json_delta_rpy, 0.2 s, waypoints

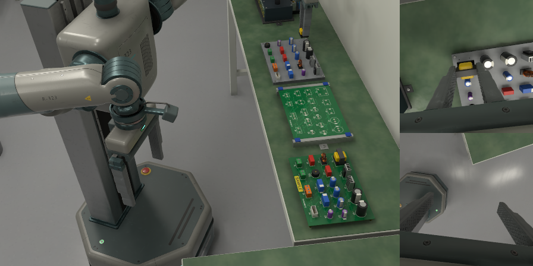R 386 -461 267, 0 0 -100, 0 -100 0, 128. L 525 519 74, 1 0 -100, 44 -90 0, 39. Base. Camera 805 -1031 1039, -32 65 -69, 93 37 -7

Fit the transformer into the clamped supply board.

{"right": {"position": {"x": 0.3, "y": -0.4, "z": -0.3}}, "left": {"position": {"x": 17.5, "y": -36.7, "z": 16.9}, "rotation": {"roll": 0.1, "pitch": 0.1, "yaw": 0.0}, "grip": 0.01}, "base": {"forward": -0.1, "left": 0.0, "turn_left": 0.0}}
